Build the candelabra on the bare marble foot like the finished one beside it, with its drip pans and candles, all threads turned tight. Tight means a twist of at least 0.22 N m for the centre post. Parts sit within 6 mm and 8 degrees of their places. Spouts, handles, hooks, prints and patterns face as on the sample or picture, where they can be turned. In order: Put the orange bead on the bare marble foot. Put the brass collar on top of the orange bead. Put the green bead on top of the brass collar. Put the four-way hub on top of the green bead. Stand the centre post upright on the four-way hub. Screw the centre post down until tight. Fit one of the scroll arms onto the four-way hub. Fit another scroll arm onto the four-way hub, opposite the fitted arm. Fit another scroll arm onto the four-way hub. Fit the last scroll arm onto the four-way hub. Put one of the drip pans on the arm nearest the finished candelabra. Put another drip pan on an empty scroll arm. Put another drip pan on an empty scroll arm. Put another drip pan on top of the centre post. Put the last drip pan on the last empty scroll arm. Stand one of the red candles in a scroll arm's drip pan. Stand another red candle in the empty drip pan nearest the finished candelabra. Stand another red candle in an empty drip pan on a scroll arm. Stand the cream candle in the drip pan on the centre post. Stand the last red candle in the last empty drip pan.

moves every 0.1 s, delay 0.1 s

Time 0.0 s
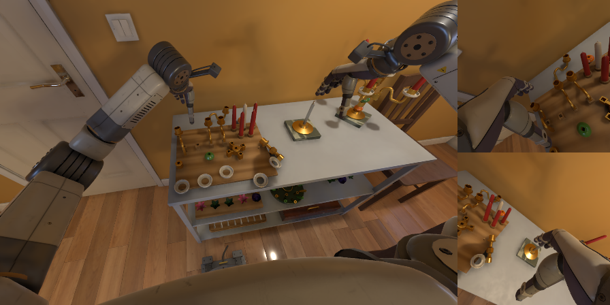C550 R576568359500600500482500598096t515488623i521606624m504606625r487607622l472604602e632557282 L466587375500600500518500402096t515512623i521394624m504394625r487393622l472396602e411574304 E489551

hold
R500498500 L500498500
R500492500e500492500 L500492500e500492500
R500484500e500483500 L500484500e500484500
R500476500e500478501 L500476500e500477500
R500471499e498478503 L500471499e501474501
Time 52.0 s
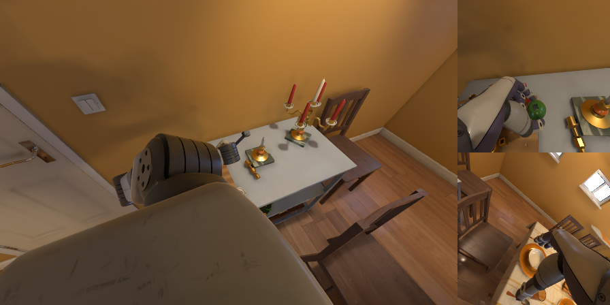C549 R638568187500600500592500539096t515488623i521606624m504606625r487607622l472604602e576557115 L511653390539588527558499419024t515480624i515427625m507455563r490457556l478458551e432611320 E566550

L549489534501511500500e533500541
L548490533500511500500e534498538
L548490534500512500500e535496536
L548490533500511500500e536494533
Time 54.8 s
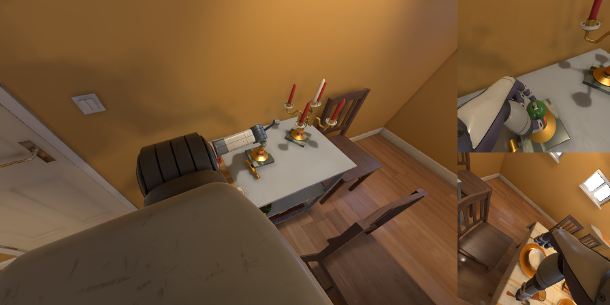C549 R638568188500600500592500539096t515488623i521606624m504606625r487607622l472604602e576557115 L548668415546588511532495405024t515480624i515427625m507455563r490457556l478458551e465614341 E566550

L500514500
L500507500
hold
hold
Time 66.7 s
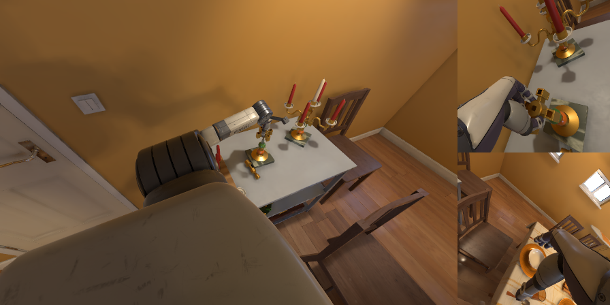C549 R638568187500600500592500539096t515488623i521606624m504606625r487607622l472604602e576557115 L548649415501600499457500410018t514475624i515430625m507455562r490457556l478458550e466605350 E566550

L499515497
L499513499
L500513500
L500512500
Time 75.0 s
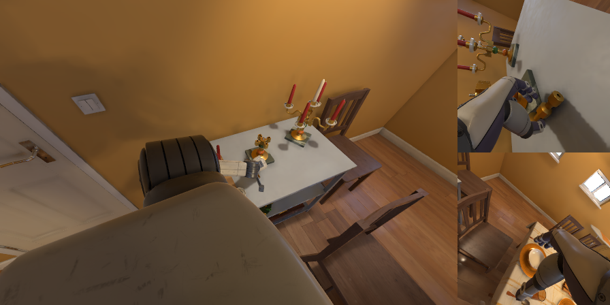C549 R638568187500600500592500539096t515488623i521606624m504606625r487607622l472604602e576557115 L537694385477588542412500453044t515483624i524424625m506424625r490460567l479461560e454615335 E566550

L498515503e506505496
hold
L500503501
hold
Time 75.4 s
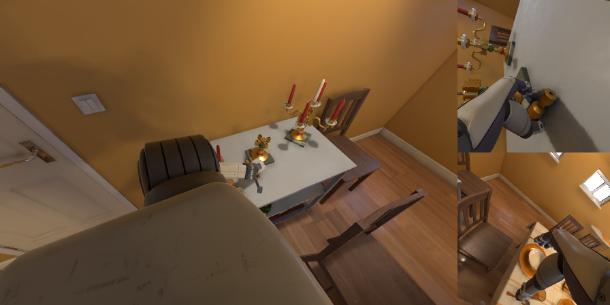C549 R638568188500600500592500539096t515488623i521606624m504606625r487607622l472604602e576557115 L536698386477588543412500453044t515483624i524424625m506424625r490460567l479461560e455617334 E566550

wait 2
Lt500495500i500505500m500504500
hold
Li500505500m500504500
Lt500496500i500505500m500504500
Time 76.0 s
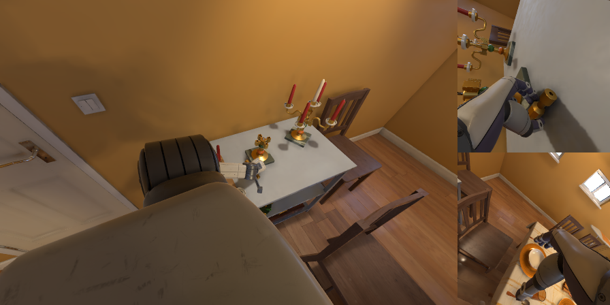C549 R638568187500600500592500539096t515488623i521606624m504606625r487607622l472604602e576557115 L536698386477588543412500453034t515478624i524429625m506428625r490460567l479461560e455617334 E566550

Li500505500m500504500
Lt500497500i500505500m500504500
Lt500496500i500501500m500504500
Lt500501500i500499500m500504500
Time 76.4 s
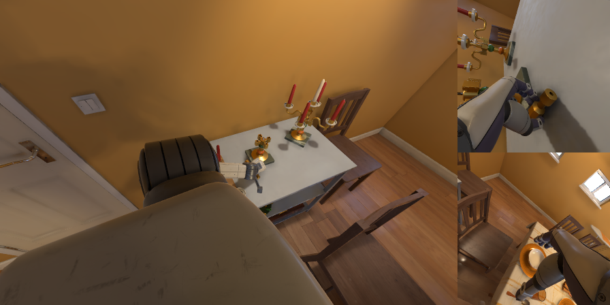C549 R638568187500600500592500539096t515488623i521606624m504606625r487607622l472604602e576557115 L536698386477588543412500453029t515477624i524433626m506432625r490460567l479461560e455617334 E566550

Lt500499500i500502500m500499500r500500499
Lt501488497i499508498m500505498r500500498l500500498
Lt502475493i498513496m499510496r500500497l501500497
Lt503469489i498516495m499514495r500500497
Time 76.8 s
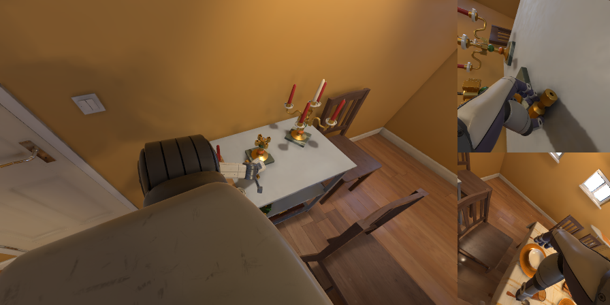C549 R638568187500600500592500539096t515488623i521606624m504606625r487607622l472604602e576557115 L536698386477588543412500453026t515475624i523434625m506434625r490460565l479461558e455617334 E566550

L500495500r500500497l501499497
L500485500t503470489i498516495m500513495r500500497
L500474500r500500497l501500498
L501467500r500500497l500500498
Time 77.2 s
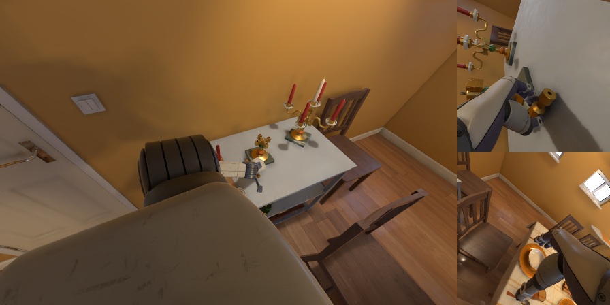C549 R638568187500600500592500539096t515488623i521606624m504606625r487607622l472604602e575557115 L536693386477588542412500453025t515474624i524434625m506434625r490460561l479460555e453615335 E566550

L500466499
L501469499m499514494r500499497l500500498
L500479499
Ll500499498
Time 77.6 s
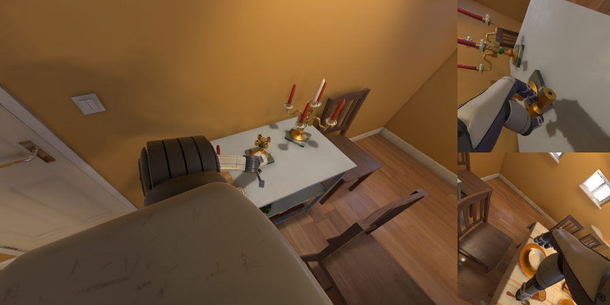C549 R638568187500600500592500539096t515488623i521606624m504606625r487607622l472604602e576557115 L536682386477588542412500453025t515474624i523434625m506434625r490459558l479460553e449610339 E566550

Lr499499498
hold
hold
L503484503506500503500r500498499l500499499
L505470506511500506500
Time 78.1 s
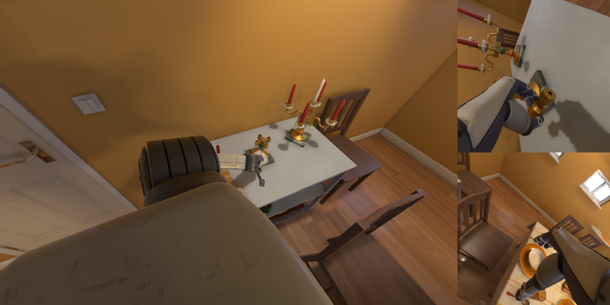C549 R638568187500600500592500539096t515488623i521606624m504606625r487607622l472604602e576557115 L536682386477587543412500453025t516474624i523434625m506434625r490458556l478459551e449610339 E566550

L507459509516500508500
L506460510517499509500e510498509
L507463510518500510500
L507468510517500510500
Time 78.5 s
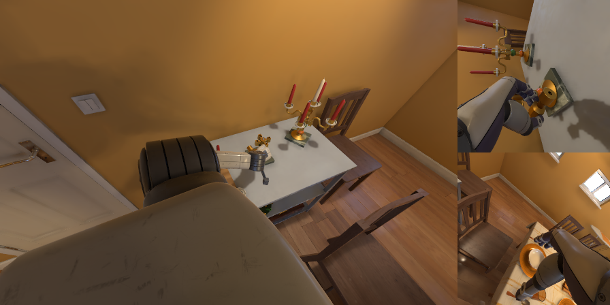C549 R638568187500600500592500539096t515488623i521606624m504606625r487607622l472604602e576557115 L538666391468574560412500452025t516474624i523434625m506434625r490457556l478458551e453609342 E566550

L507474510517500510500
L507478511518500510500
L507481511518500510500
L506483511518500510500t501471489
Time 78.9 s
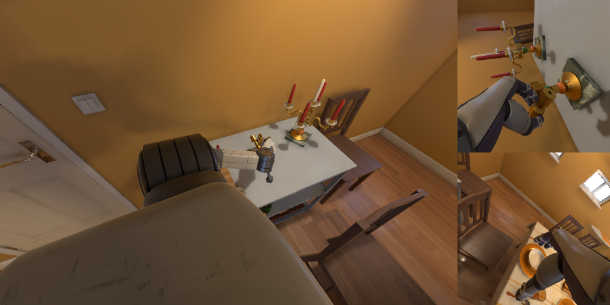C549 R638568187500600500592500539096t515488623i521606624m504606625r487607622l472604602e576557115 L541656395460553575412500453025t516474624i523434625m506434625r490457556l478458551e459611343 E566550

L506485511517500510500
L506487511517500510500
L506488511517500510500
L506489511518500510500
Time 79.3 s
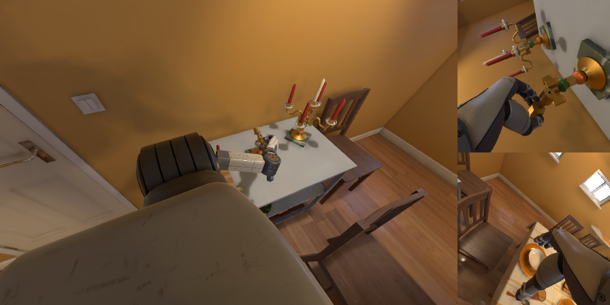C549 R638568187500600500592500539096t515488623i521606624m504606625r487607622l472604602e576557115 L543649400454528584412499452025t516474624i523434625m506434625r490457556l478458551e465612343 E566550

L506489512518500510500
L506490512518500510500
L505490512517500509500
L506491512517500509500
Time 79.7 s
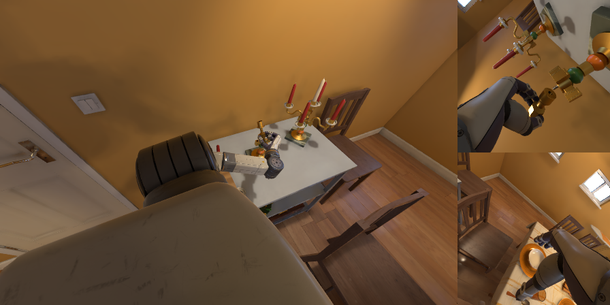C549 R638568187500600500592500539096t515488623i521606624m504606625r487607622l472604602e576557115 L545644405452501588412499452025t516474624i523434625m506434625r490457556l478458551e471614343 E566550

L506490512517501510500
L505491512518501510500
L505492513518500510500
L505494513517500509500
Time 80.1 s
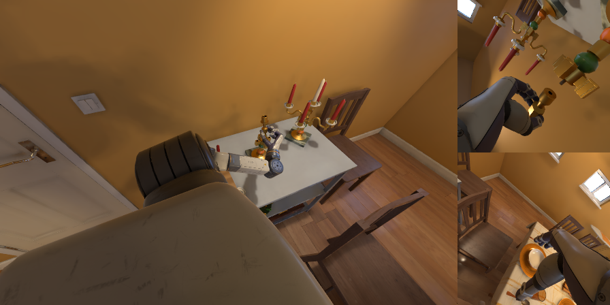C549 R638568187500600500592500539096t515488623i521606624m504606625r487607622l472604602e576557115 L548639411454471584412499452025t516474624i523434625m506434625r490457556l478458551e477614343 E566550

L504502511514500508500
L502510508510500506500
L501510504506500504500
Lt500471490
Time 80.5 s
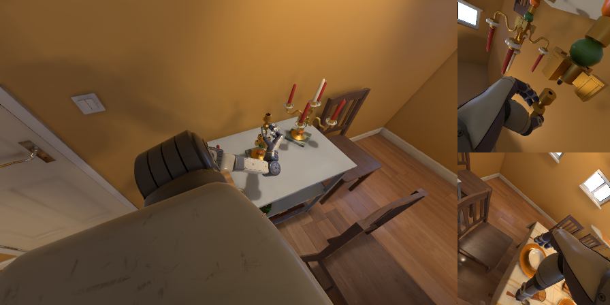C549 R638568187500600500592500539096t515488623i521606624m504606625r487607622l472604602e576557115 L549641414457455578412499452025t516474624i523434625m506434625r490457556l478458551e484615342 E566550

hold
hold
hold
L501505501
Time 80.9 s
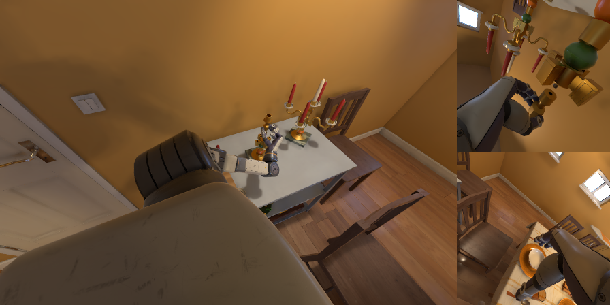C549 R638568187500600500592500539096t515488623i521606624m504606625r487607622l472604602e576557115 L549641414458454578412499452025t515474624i523434625m506434625r490457556l478458551e484615342 E566550

L502511501
L502511500
L500506499
L499503499
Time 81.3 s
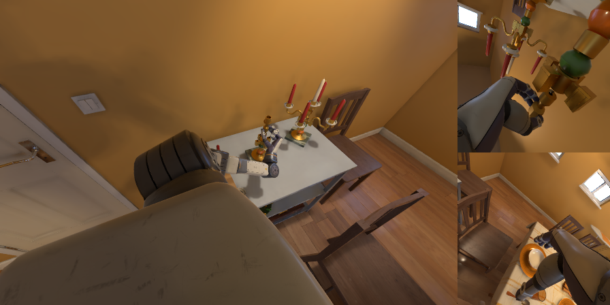C549 R638568187500600500592500539096t515488623i521606624m504606625r487607622l472604602e575557115 L550644414458454578412499452025t515474624i523434625m506434625r490457556l478458551e487616340 E566550

L499502499
L500502500
L500504500
hold
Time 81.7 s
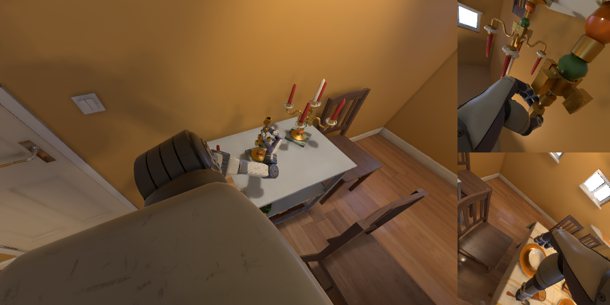C549 R638568188500600500592500539096t515488623i521606624m504606625r487607622l472604602e576557115 L550645414458454578412499452025t514474624i523434625m506434625r490457556l478458551e488617340 E566550

hold
hold
hold
hold
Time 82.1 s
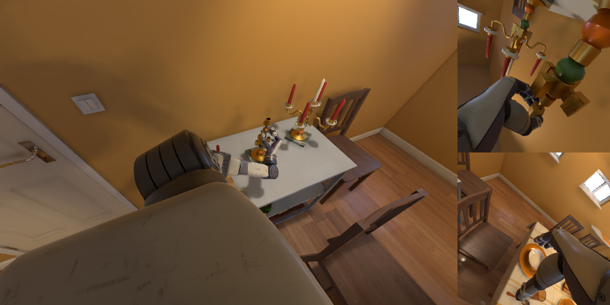C549 R638568187500600500592500539096t515488623i521606624m504606625r487607622l472604602e576557115 L550647414458454578412499452025t514474624i523434625m506434625r490457556l478458551e488617339 E566550

hold
Lt503471490
hold
hold
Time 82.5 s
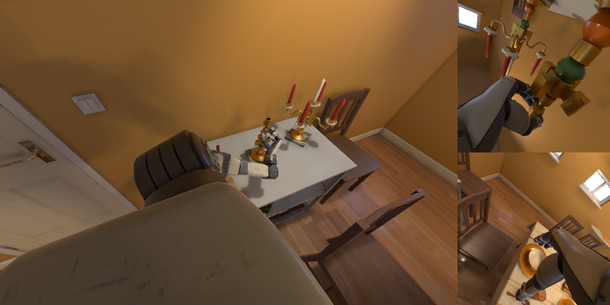C549 R638568187500600500592500539096t515488623i521606624m504606625r487607622l472604602e576557115 L550646414458454578412499452025t514474624i523434625m506434625r490457556l478458551e488617339 E566550

L499500499
L500502499
hold
hold
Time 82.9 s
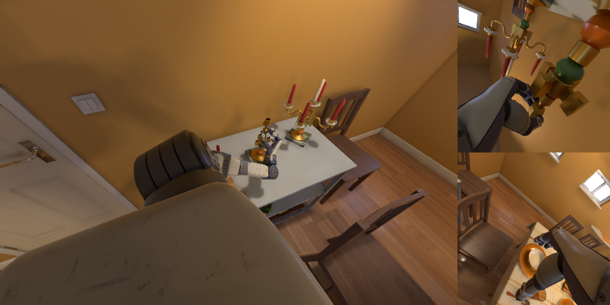C549 R638568187500600500592500539096t515488623i521606624m504606625r487607622l472604602e576557115 L550647414458454578412499452025t515474624i523434625m506434625r490457556l478458551e489617339 E566550

hold
L499499500
hold
hold
Lt502477493i499512496m500510496
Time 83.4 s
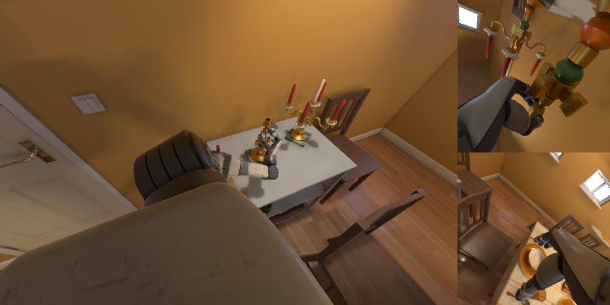C549 R638568187500600500592500539096t515488623i521606624m504606625r487607622l472604602e576557115 L549647414458454578412499452025t515474624i523434625m506434625r490457556l478458551e489617339 E566550

Lt500492498i500504499m500504499
L500499500t500501500i500499500m500499500
Lt499503500i499497500m500497500
Lt499504500i499495500m500495500
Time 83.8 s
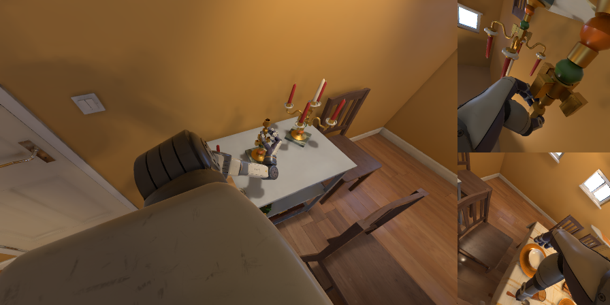C549 R638568187500600500592500539096t515488623i521606624m504606625r487607622l472604602e576557115 L550647414458454578412499452030t515477624i524432625m506432625r490457556l478458551e489617339 E566550

Lt499508500i500491500m500490500r500502504l500501504
Lt500506500m500493500l500501503
Lt500503500r500502507l501502505
Li500499500r500500504l500500503
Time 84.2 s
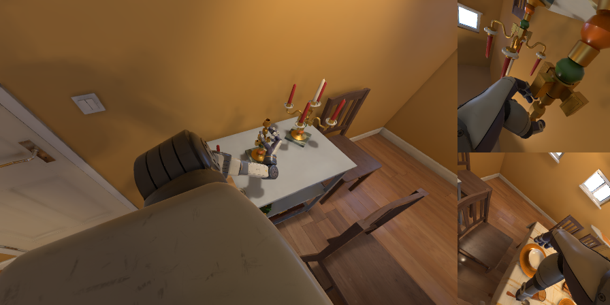C549 R638568188500600500592500539096t515488623i521606624m504606625r487607622l472604602e576557115 L550647414458454578412499452045t515483624i524424625m506424625r490459560l478460554e489617339 E566550

Lr500500504l500499503
Lt500499500r500500502l500500502
Lr500500502
Lr500500502
Ll501500501
Lr500501501
hold
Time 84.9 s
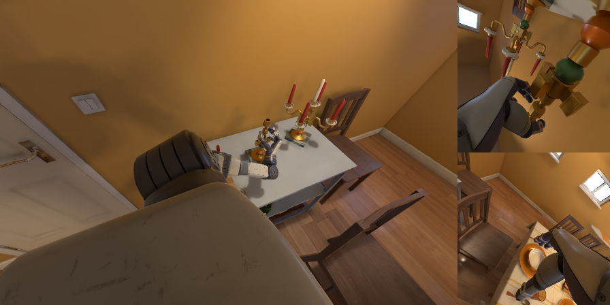C549 R638568187500600500592500539096t515488623i521606624m504606625r487607622l472604602e576557115 L550647414458454578412499452044t515483624i524424625m506424625r490460566l479460558e489617339 E566550

L500501500l500501501
hold
hold
hold
L507491488500500499500t500499500i500501500
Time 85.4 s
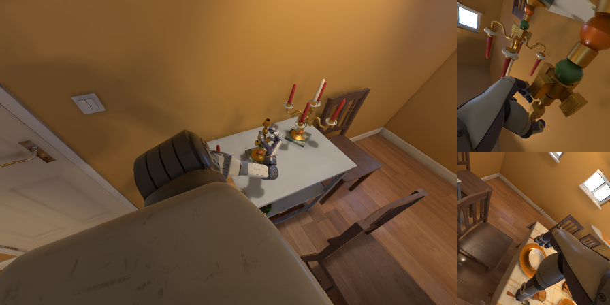C549 R638568187500600500592500539096t515488623i521606624m504606625r487607622l472604602e576557115 L550647414458454578412499452044t515483624i524424625m506424625r490460566l478461559e489617339 E566550

L512482478499499498500t501495500i500503500m500502500r500500499
L513476478497497493500t501500500i500501500m500499500r500499500e495498502
L508474486494494487500m500500501r500500501
L505475495493493483500t500502500r500500501
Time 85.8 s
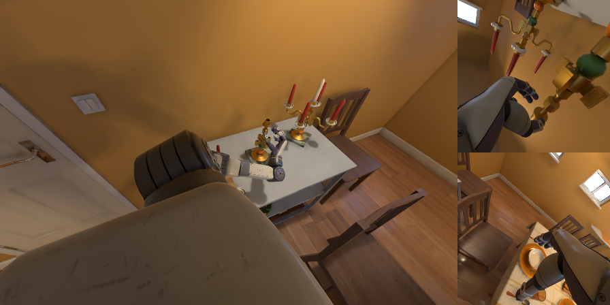C549 R638568188500600500592500539096t515488623i521606624m504606625r487607622l472604602e576557116 L554638407449464578415506447042t516482624i524425625m506424625r490460566l478461559e487617340 E566550

L502479500492493482500m500501500
L501481503492493482500
L500481503492493482500
L500483503492493482500
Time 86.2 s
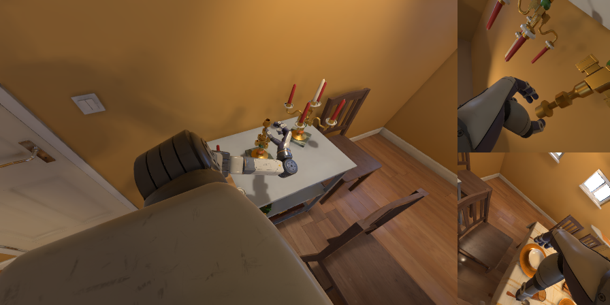C549 R638568187500600500592500539096t515488623i521606624m504606625r487607622l472604602e576557115 L553632407437484576423518439042t515482624i524425625m506425625r490460566l478461559e489617340 E566550

L499485503492493483500
L499486504492493483500
L499487504492493482500
L499489504492493482500
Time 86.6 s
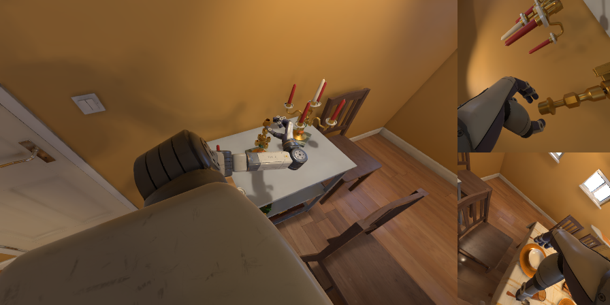C549 R638568188500600500592500539096t515488623i521606624m504606625r487607622l472604602e576557115 L553628408429508570434528430042t515482624i524425625m506425625r490460566l478461559e491617339 E566550

L499491504492492482500
L498491504492492482500
L498492504492493483500
L498493504492493483500
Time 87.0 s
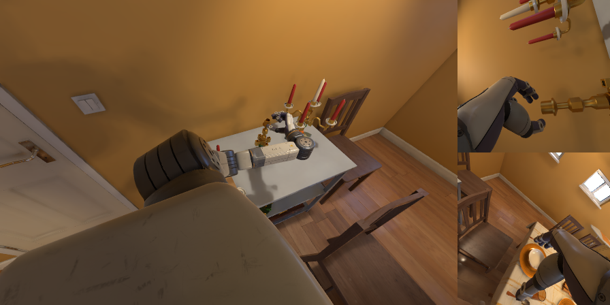C549 R638568187500600500592500539096t515488623i521606624m504606625r487607622l472604602e576557115 L552625410427534560450534420042t515482624i524425625m506425625r490460566l478461559e495617339 E566550

L498493504492493483500
L498493504492493482500
L498493504492493482500
L497493504492493482500
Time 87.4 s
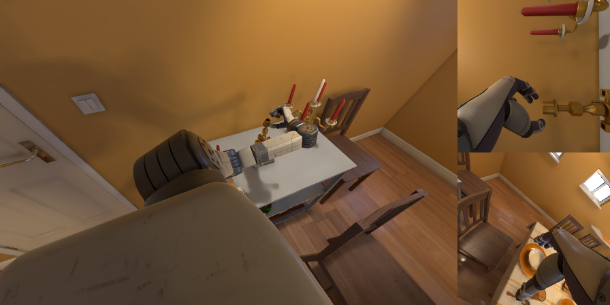C549 R638568188500600500592500539096t515488623i521606624m504606625r487607622l472604602e576557115 L551624411433557548466534412042t515482624i524425625m506425625r490460566l478461559e498617338 E566550

L497493505492493482500
L497493505492493483500
L497494504492493483500
L496494504492493483500e505497502
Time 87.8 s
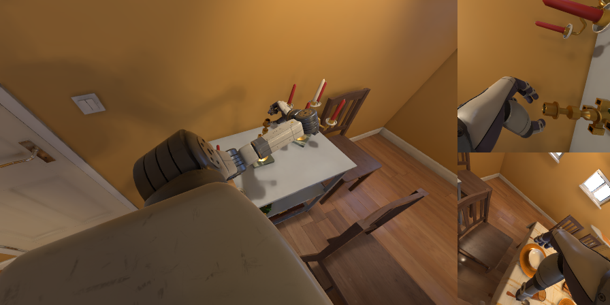C549 R638568187500600500592500539096t515488623i521606624m504606625r487607622l472604602e576557115 L551622412445576535483530406042t515482624i524425625m506425625r490460566l478461559e501616337 E566550

L496494504492493482500
L496493505492493482500
L496494504492493482500
L496494505492493483500
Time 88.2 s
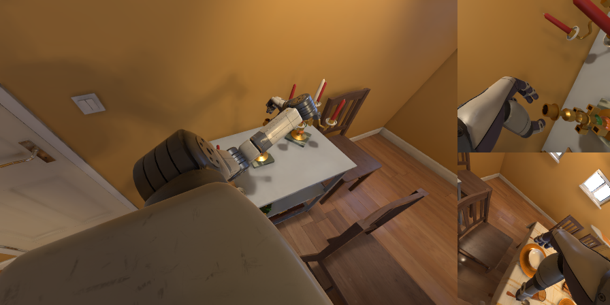C549 R638568187500600500592500539096t515488623i521606624m504606625r487607622l472604602e576557115 L550620413463591521498522402042t515482624i524425625m506425625r490460566l478461559e503615338 E566550

L496495504492493482500
L496495504492493482500
L495495504492493483500
L495495505492493483500
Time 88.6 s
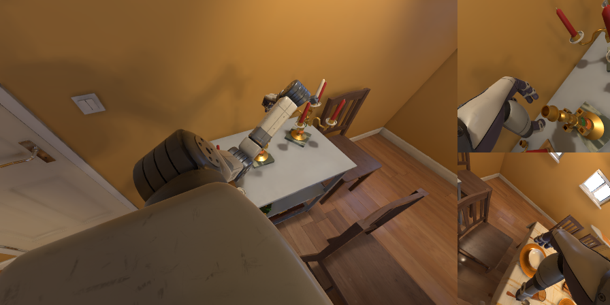C549 R638568187500600500592500539096t515488623i521606624m504606625r487607622l472604602e576557115 L549618414485599508512509401042t515482624i524425625m506425625r490460566l478461559e506614337 E566550

L496496504492493484500
L498498503495495489500
L499499501
hold
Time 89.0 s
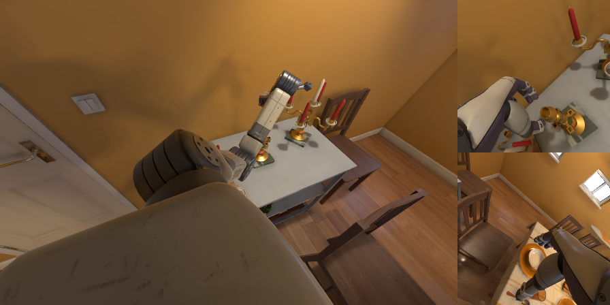C549 R638568187500600500592500539096t515488623i521606624m504606625r487607622l472604602e576557115 L548617415500600500519500402042t515482624i524425625m506425625r490460566l478461559e508614337 E566550

hold
hold
L500514500t500497500i500502500m500501500
L501528500t500487498i499507499m500506499r500500498l501500499
L501535499t500496500i500503500m500502500r500500499l501500500
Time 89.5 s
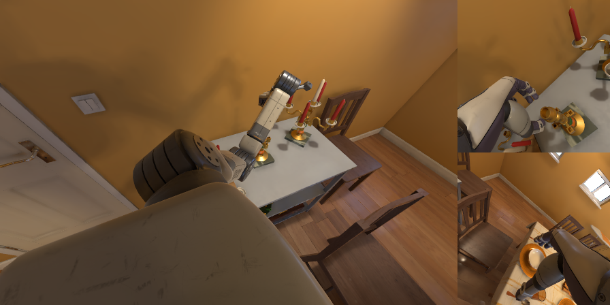C549 R638568188500600500592500539096t515488623i521606624m504606625r487607622l472604602e576557115 L548620415500600500519500402040t515480624i524426625m506425625r490460566l478461559e507615336 E566550

L501528500t501486497i499508498m500508498r500500498l500500498
L500517500t500498500i500502500m500502500r500500501l500500501
Lt499504501i501498501m500499501
Lt499507501i501496501
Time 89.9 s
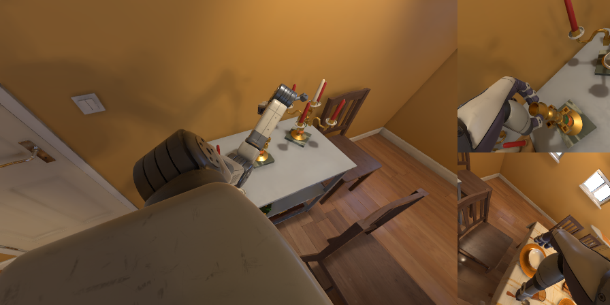C549 R638568188500600500592500539096t515488623i521606624m504606625r487607622l472604602e576557116 L549630415500600500519500402026t516473623i523432625m506431624r490460565l479461559e506618333 E566550

Lt499506501
Lt500502500
hold
L500499499500497500500t500498500m500501500
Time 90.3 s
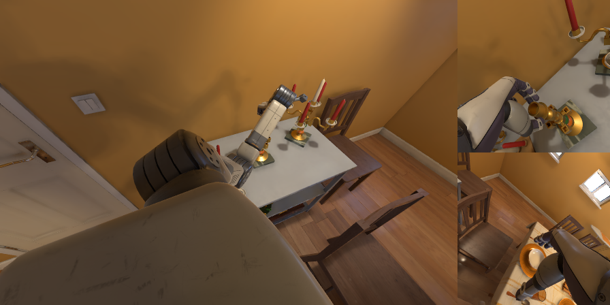C549 R638568187500600500592500539096t515488623i521606624m504606625r487607622l472604602e576557115 L549630415500600500519500402035t515479624i524429625m506429625r490460566l479461560e506618333 E566550

L500500500500479500500t501492499i500503500m500504499r500500499l500500499
L500500500500460500500t500498500i500502500m500502500r499500500l501500500
L502500500500448500500t501491498i499505499m500505498r500500499l500500499e541475507
L502499500500448501500t500501500i500499500m500499500r500500501l500500501
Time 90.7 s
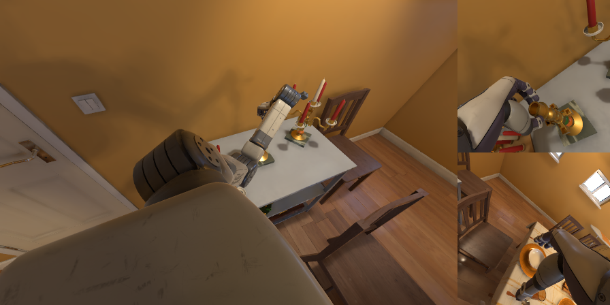C549 R638568187500600500592500539096t515488623i521606624m504606625r487607622l472604602e576557115 L548630415500600500551499414029t515475624i524431625m506431625r490460566l479461559e516613334 E566550

L501499500500465501500i500499500
L500499500500484501500t500503501m500498501
hold
Lr500500499
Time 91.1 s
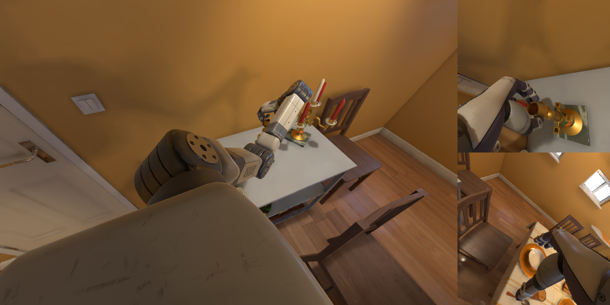C549 R638568187500600500592500540096t515488623i521606624m504606625r487607622l472604602e575557115 L548630415500600500581500441030t515476624i524431625m506430625r490460567l479461560e522607336 E566550

hold
L501501500500501500500t500494500i500504500m500505500
hold
L500500500500503500500t500494500i500504500m500505500
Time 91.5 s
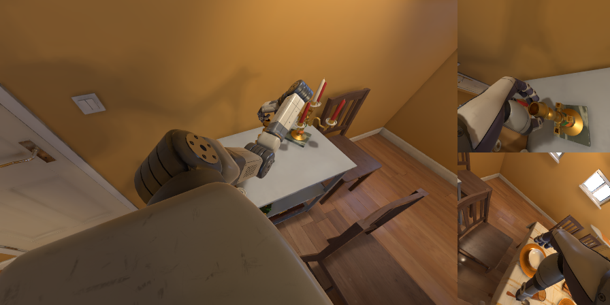C549 R638568188500600500592500539096t515488623i521606624m504606625r487607622l472604602e575557115 L549630415499600500581500441026t515474625i524433625m506433625r490460566l479461560e522607336 E566550

L499500500500505500500t500499500i500499500m500501500
L499500500500517499500t501494499i500501500m500502499r500500499l500500499
L500500501500534499500t500492497i499503499m500503498r500500497l501500497
L500501500500549500500
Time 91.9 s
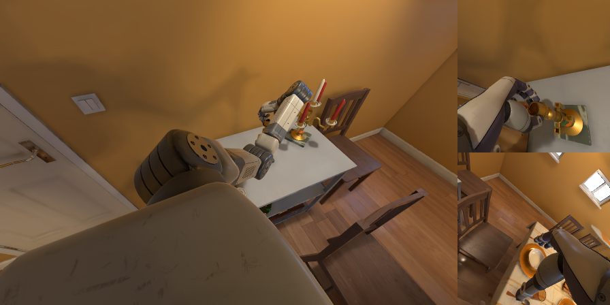C549 R638568187500600500592500539096t515488623i521606624m504606625r487607622l472604602e575557115 L549630415500600499571500429024t516473625i524433625m506434625r490460565l478461560e518611334 E566550

L499500501500555500500t499492498i500504499m500504499r500500497l501499497
L499500501500556500500r500500497l501500497e453518501
L500500501500555499500
L500500500500555499500i499502500r500500497l500500498
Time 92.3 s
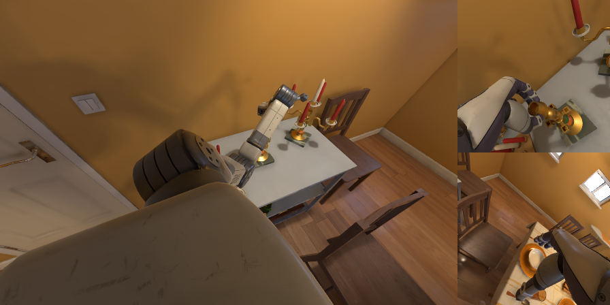C549 R638568188500600500592500539096t515488623i521606624m504606625r487607622l472604602e576557116 L549630415499600500506500400023t516473624i524435625m506435625r490460561l479461556e500619334 E566550

L500500500500555499500
L500500501500556499500
L500500501500556499500r500499499l500499498
L500500501499556499500
